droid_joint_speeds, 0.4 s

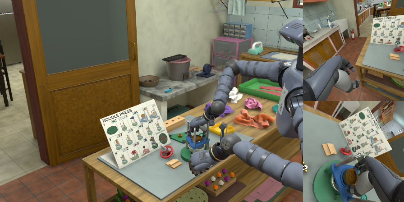R joints 85 36 -116 114 33 -76 93, 511 -161 132, 1 -20 -98, 100 -2 2, 32, tips 14 14 124, 14 78 125, 7 45 63, -10 43 56, -22 41 51. L joints -18 72 10 130 57 -52 58, 441 301 234, 7 -42 -91, -99 -17 0, 15, tips 15 -26 124, 15 -68 125, 7 -43 74, -10 -40 66, -22 -39 59. Torso joints 790. Base. Camera 317 1412 978, 25 -89 -37, -97 -26 -3

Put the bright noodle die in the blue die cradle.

[-0.05, -0.02, -0.01, -0.04, -0.05, 0.02, 0.02, 0.82, 0.000, 0.000, 0.000, 0.000, 0.000, 0.000, 0.000, 0.000, 0.000, 0.000, 0.000, 0.000, 0.000, 0.000, 0.000, 0.00, 0.00, 0.00, 0.00, 0.00, 0.00, 0.00, 0.84, 0.000, 0.000, 0.000, 0.000, 0.000, 0.000, 0.000, 0.000, 0.000, 0.000, 0.000, 0.000, 0.000, 0.000, 0.000, 0.000, 0.000, 0.000, 0.000]
